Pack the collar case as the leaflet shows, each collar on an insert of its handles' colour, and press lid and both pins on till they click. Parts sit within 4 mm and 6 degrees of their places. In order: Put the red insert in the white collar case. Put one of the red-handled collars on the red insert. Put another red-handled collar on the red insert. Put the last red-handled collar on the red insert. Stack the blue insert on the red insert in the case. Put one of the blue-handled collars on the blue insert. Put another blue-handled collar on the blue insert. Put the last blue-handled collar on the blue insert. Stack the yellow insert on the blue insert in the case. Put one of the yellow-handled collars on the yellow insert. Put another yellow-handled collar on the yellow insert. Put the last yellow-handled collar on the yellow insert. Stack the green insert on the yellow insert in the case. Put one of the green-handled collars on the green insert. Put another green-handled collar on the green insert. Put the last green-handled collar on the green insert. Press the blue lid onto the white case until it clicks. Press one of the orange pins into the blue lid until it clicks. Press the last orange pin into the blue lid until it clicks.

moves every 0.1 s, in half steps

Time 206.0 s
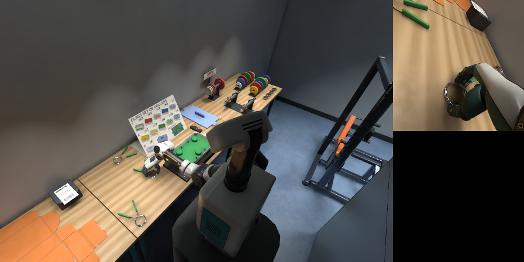C540 R447771454499600500405499470052t515514624i524581626m506581625r490540559l479540554e524711408

R501474498
R501450498
R500426496r499501498l500501498
R500402496
R502388496
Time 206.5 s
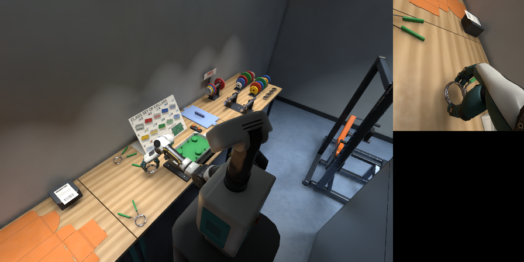C540 R447755454499600500405499470052t515514624i524581626m506581625r490542556l478542551e524712407

R506382501
R517392507
R544424519
R573456532
R597480540
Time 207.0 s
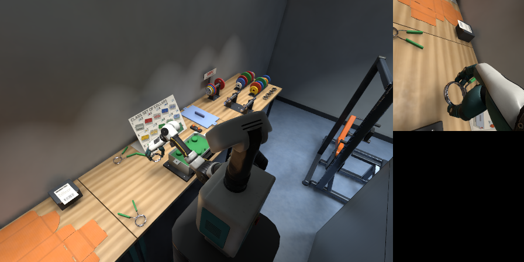C540 R458735459499600500405499470052t515514624i524581626m506581625r490542556l478542551e529712413

R607490546
R612496548
R611496547
R610496545
R610496545
